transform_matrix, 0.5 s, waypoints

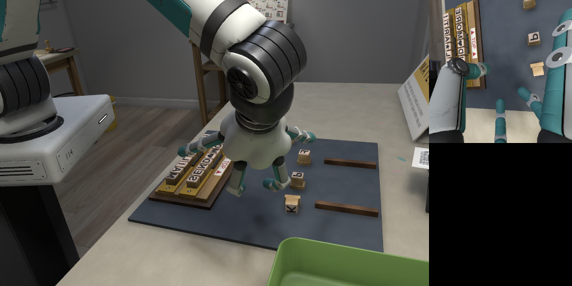R 535 -127 104, -9 54 -84, 14 -83 -55, 62, tips 0 -39 147, 110 -36 132, 23 31 147, -23 32 147, -113 -37 129. Base. Camera 546 -632 408, -12 89 -45, 99 9 -10
matrix: 0.986 0.136 -0.094 0.535 0.166 -0.827 0.538 -0.127 -0.005 -0.546 -0.838 0.104; gripper: 0.062; thumb: 0.000 -0.039 0.147; index: 0.110 -0.036 0.132; middle: 0.023 0.031 0.147; ring: -0.023 0.032 0.147; little: -0.113 -0.037 0.129
base: 0.000 0.000 0.000

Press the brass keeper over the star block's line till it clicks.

matrix: 0.981 -0.124 0.148 0.605 -0.193 -0.608 0.770 -0.112 -0.005 -0.784 -0.620 0.077; index: 0.114 -0.037 0.128
